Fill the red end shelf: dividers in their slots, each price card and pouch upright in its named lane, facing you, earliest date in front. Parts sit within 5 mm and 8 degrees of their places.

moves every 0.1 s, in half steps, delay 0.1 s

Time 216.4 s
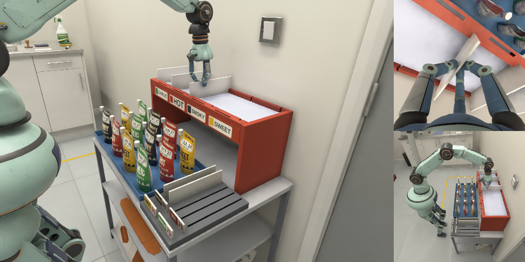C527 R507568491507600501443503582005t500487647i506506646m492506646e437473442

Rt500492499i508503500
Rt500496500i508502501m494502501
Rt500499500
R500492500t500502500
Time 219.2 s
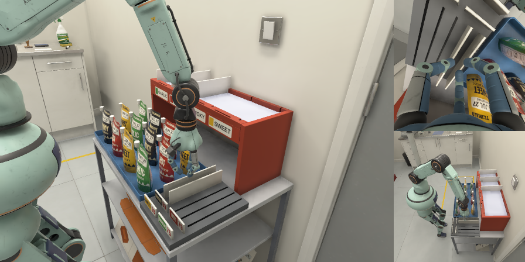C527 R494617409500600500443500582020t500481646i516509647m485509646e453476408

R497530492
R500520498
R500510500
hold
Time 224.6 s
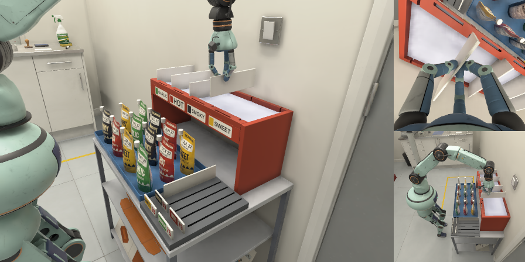C527 R525555461510600502442504582000t500488646i505504645m495504646e442468427

R502520500
hold
R500500500
hold
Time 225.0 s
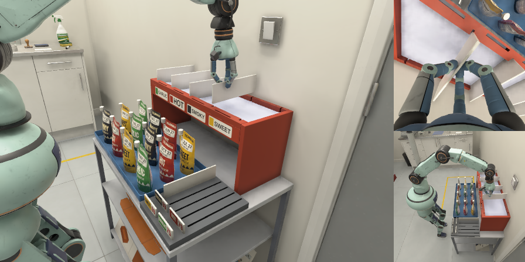C527 R527560463511599503442503582000t500488646i505504645m495504646e444471428

hold
R498508498
R496514500500500498500
R496514500
R498512500
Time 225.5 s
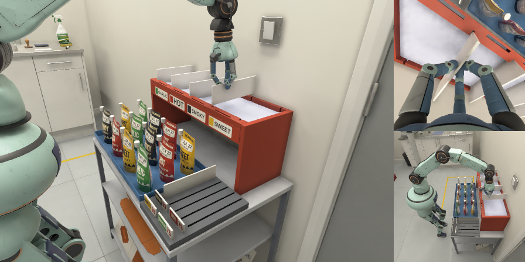C527 R526562463511599504442504582000t500488646i505504645m495504646e444471428

R498512498
R498510498
R500508500498500502500
R502510500498500504500
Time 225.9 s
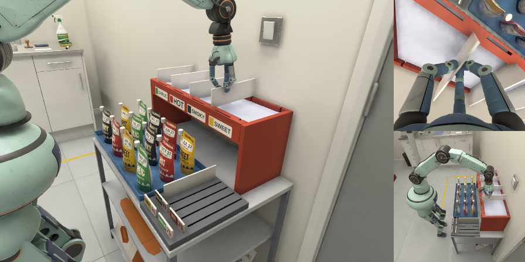C527 R526565462511599504442504582000t500488646i505504645m495504646e444471428

R504514502497500506500
R504518504497500506500
R504514502
hold
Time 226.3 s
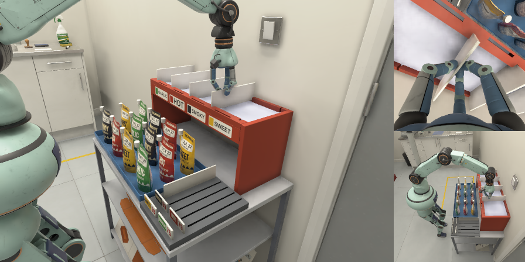C527 R526568463508600501442503582000t500488646i505504645m495504646e446475429

R500502500
hold
R500502500498500500500t500514493i484490489m516490488
Rt500505498i494497497m506496497
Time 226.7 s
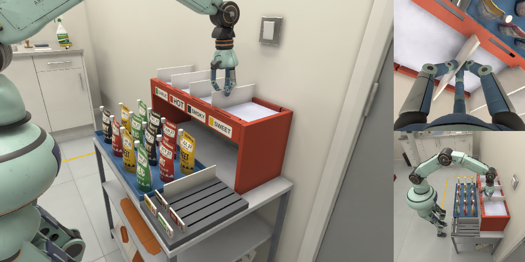C527 R526568463507600501442503582000t500488646i505504645m495504646e447476429

Rt500499500i501500500m499500500
Rt500497500i503502500m497501500
Rt500495500i504502500m496502500
Rt500493500i507504501m492504500
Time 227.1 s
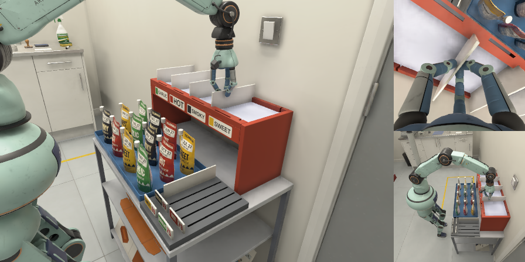C527 R526568463507600500442504582005t500485647i507505645m493505646e447476430

Rt500494500i507503501m492504500
Rt500499500i506503501
R500496500
R500480502
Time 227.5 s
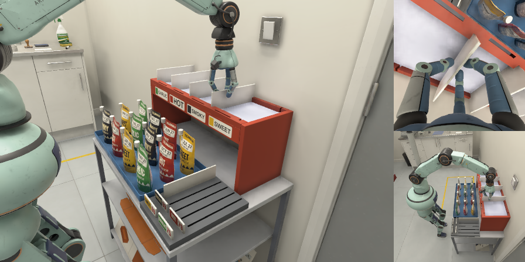C527 R526568463508600500442504582020t500480647i514509646m485509646e447476430

R498462498
R492454483i501500500
R481456464500500502500
R464472436
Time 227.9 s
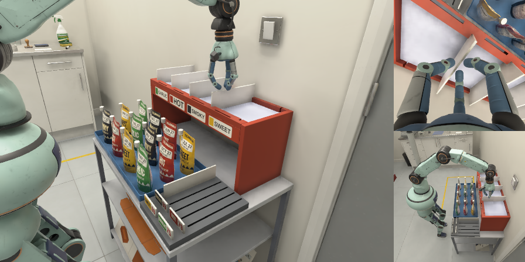C527 R525560460508600500442504582020t500482647i515509646m484509646e445472428

R452496417500500502500
R446522414500500504500
R448544420
R449562427500500504500
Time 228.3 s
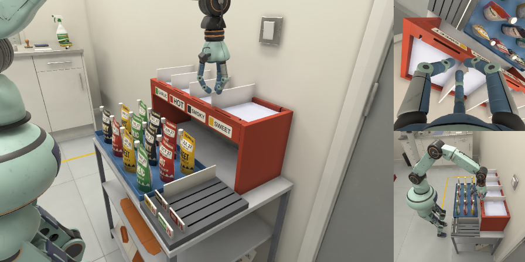C527 R515562443506600501442503582020t500482647i516509646m484509646e437461420

R452572435
R455580445500502504500
R459586452
R460592456498500504500
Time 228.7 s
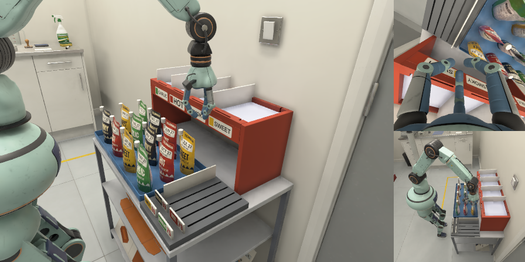C527 R504578429503600501443501582021t500482647i516509646m484509646e437458415

R460594460
R461596464500500502500
R463596466500500502500
R467594469500500502500
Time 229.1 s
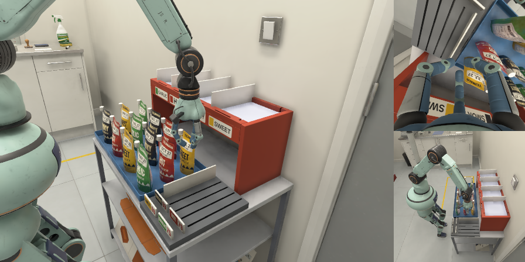C527 R495599420501600500443500582021t500482647i516509646m484509646e443464413

R469594471500500502500
R476574480
R481556486
R491538493
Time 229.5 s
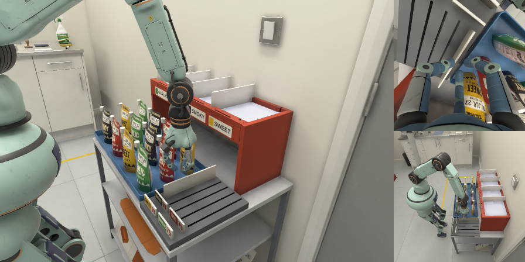C527 R489617415500600500443500582021t500482647i516509646m484509646e452475412

R496528498
R498516500
hold
hold
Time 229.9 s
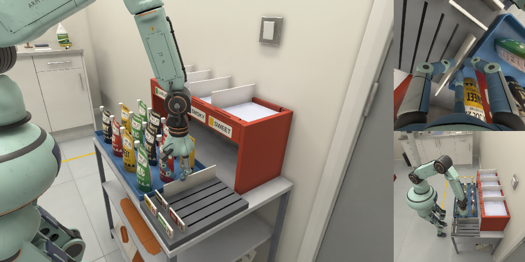C527 R488623414500600500442500582021t500482647i516509646m484509646e454479412

R500514500
R498530498
R498534498
R500528500
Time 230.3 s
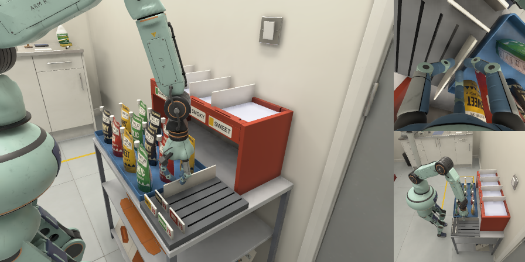C527 R488627414500600500443500582021t500482647i516509646m484509646e456482412

R500518500
hold
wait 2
Rt500505500i497498500m504498500
hold
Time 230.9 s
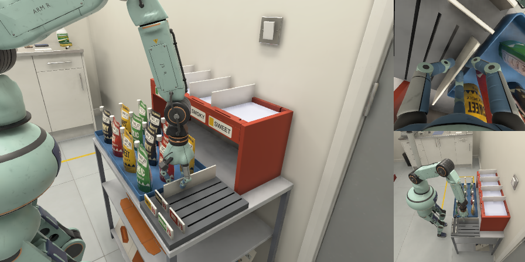C527 R488630414500600500443500582021t500482647i516509646m484509646e458485412

Rt500505500i496498500m504498500
Rt500505500i496498500m504498500
Rt500505500i496498500m504498500
Rt500503500i496498500m504497500
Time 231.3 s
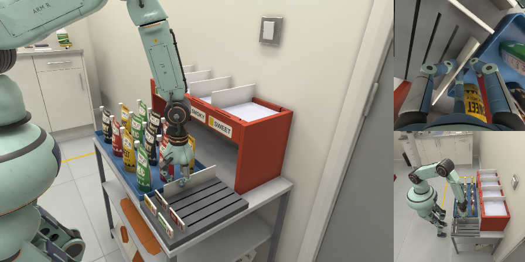C527 R488630414500600500443500582011t500487647i512507646m488507647e458485412

Rt500499500i496497500m500499500
Ri496496499
Ri495496499
Ri495496499
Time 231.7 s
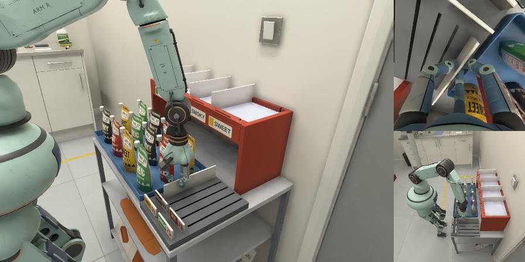C527 R488630414500600500443500582008t500487647i509506647m490506647e458485412

Rt500501499
Rt500509496i492495495m509495495
Rt500516492i484490488m518490489
Rt500521488i478486481m523487483
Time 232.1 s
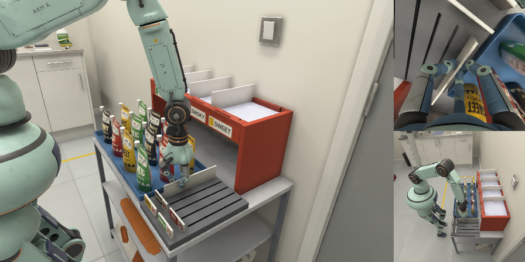C527 R488630414500600500443500582005t500487647i506504647m490505646e458485412

R500490500i479486482
R500474500
R498458500i480487483
R498444500
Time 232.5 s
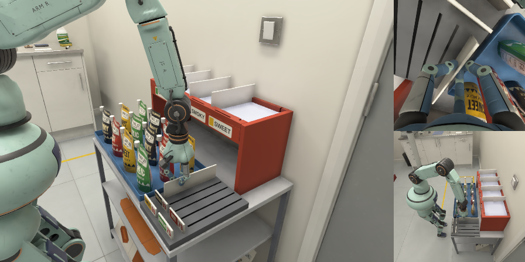C527 R488627414500600500443500582001t500489646i504504646m494504645e457483412

R500426498
R501410492t500519489
R501400488500500498500
R502396484
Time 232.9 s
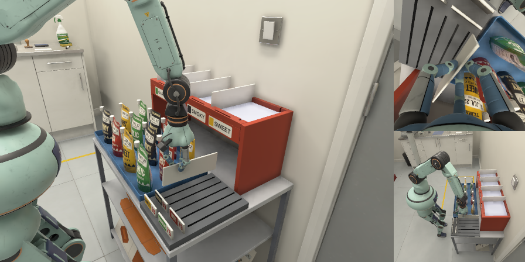C527 R488611413501600500443500582001t500489646i504504645m494504645e449471410

R502396478500500498500
R505400474
R511400473502500498500
R515398469
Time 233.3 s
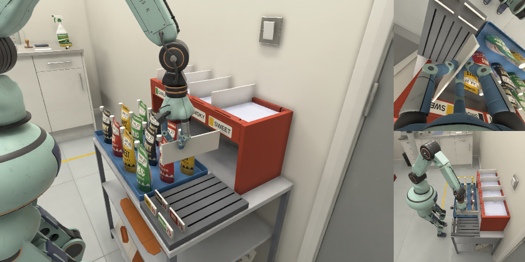C527 R489589408503600500443501582001t500489646i504504645m494504645e436456406

R521402470500500498500
R531404473500500496500
R546414482
R563428496500500498500
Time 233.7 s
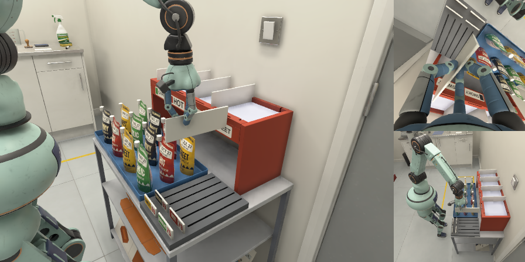C527 R494566402505600502443501582001t500489646i504504645m494504645e424447402

R579446516500500496500
R587466537
R588484549502500496500
R589496557
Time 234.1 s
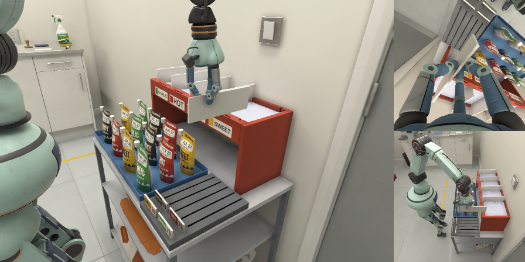C527 R510554405507600502443502582001t500489646i504504645m494504645e429450403

R584506561500500496500
R584512565500500496500
R580514564502500496500
R580516568502500496500
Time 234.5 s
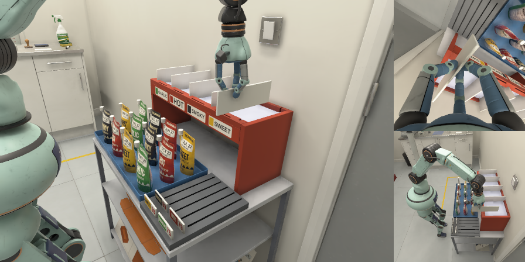C527 R529554418508600502443503582001t500489646i504504645m494504645e442462408

R570516561
R556516548500500496500
R539516532
R521516516
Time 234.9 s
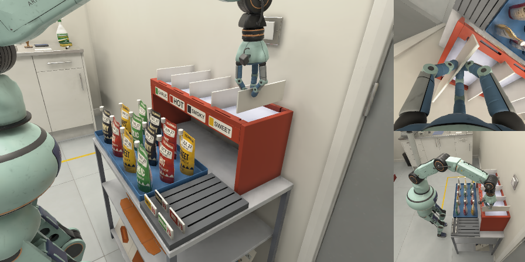C527 R544558432510600503443503582001t500489646i504504645m494504645e454479414

R506514505
R500506500502500498500
hold
R500498500
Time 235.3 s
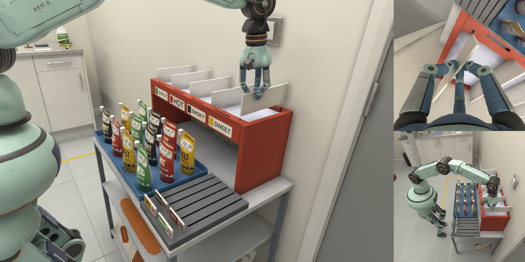C527 R546561434510599503443503582001t500489646i504504645m494504645e456483415

hold
hold
R496504498500498498500
R492506495500498496500
R494506495500498496500
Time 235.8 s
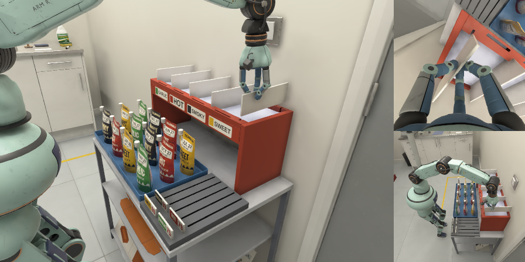C527 R546561434511599504442503582001t500489646i504504645m494504645e455482415

R498506498
R500510500
R498510500
R496510498
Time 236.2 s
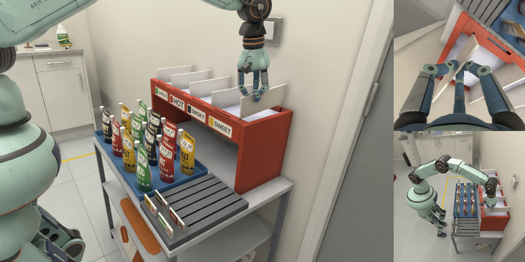C527 R546563433513599504442504581001t500489646i504504645m494504645e454480414

R498508498
R500508500498500502500
R502510502498500504500
R504516502497500506500
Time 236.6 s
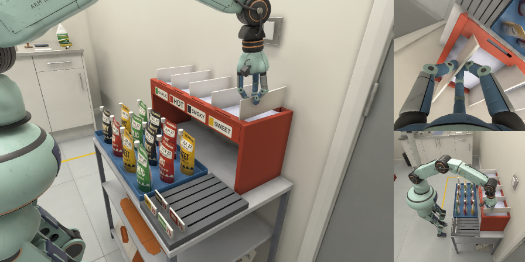C527 R545565433512599503442504581001t500489646i504504645m494504645e455481415

R504518502495500506500
R504514502
hold
hold
